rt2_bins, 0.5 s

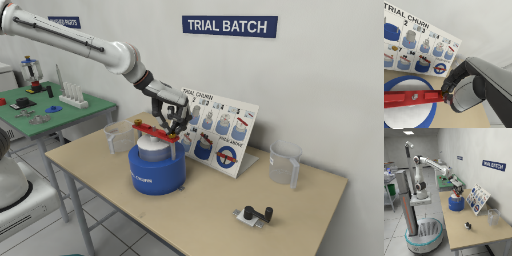R 524 -313 247, 0 1 -100, 86 -52 0, 4, tips 16 55 173, 33 75 176, 9 85 177, -14 60 80, -31 60 73. Base. Camera -45 -884 641, 69 58 -44, 63 -78 -3

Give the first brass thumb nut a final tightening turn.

0 128 128 129 127 127 93 255 128 128 128 128 128 128 128 128 128 128 128 128 128 128 128 128 128 128
